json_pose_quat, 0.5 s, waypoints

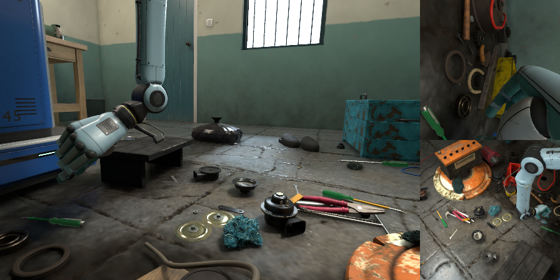R 618 -46 135, -68 -18 -71, 26 -97 0, 17, tips 18 31 148, 18 81 149, 8 52 88, -12 48 78, -25 46 71. Camera 1099 -410 308, -35 92 -17, 94 35 1
{"arm": {"position": [0.618, -0.046, 0.135], "rotation": [0.048, 0.916, 0.121, -0.379], "gripper": 0.017, "thumb": [0.018, 0.031, 0.148], "index": [0.018, 0.081, 0.149], "middle": [0.008, 0.052, 0.088], "ring": [-0.012, 0.048, 0.078], "little": [-0.025, 0.046, 0.071]}}

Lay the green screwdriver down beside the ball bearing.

{"arm": {"position": [0.617, -0.046, 0.144], "rotation": [0.049, 0.919, 0.121, -0.371], "middle": [0.007, 0.052, 0.089]}}
